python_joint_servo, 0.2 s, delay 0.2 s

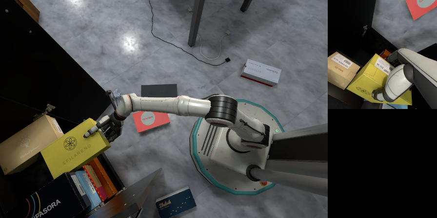R joints -9 36 85 55 48 71, 816 309 550, 52 86 0, 1 0 -100, 80, tips 21 13 177, 30 114 178, 5 115 178, -18 115 173, -39 122 156. Torso joints 6. Base. Camera 405 249 1468, 13 -22 -97, -92 -38 -3
arm.servo_j([-0.166, 0.620, 1.478, 0.954, 0.831, 1.247])
arm.gripper.move(0.080)
arm.move_thumb(0.021, 0.013, 0.177)
arm.move_index(0.030, 0.114, 0.178)
arm.move_middle(0.005, 0.115, 0.178)
arm.move_ring(-0.018, 0.115, 0.173)
arm.move_little(-0.039, 0.122, 0.156)
torso.move(0.006)
base.move(0.000, 0.000, 0.000)

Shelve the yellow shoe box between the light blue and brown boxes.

arm.servo_j([-0.233, 0.735, 1.300, 0.920, 0.795, 1.371])
arm.gripper.move(0.065)
arm.move_thumb(0.022, 0.055, 0.170)
arm.move_index(0.030, 0.090, 0.174)
arm.move_middle(0.006, 0.101, 0.175)
arm.move_ring(-0.017, 0.108, 0.172)
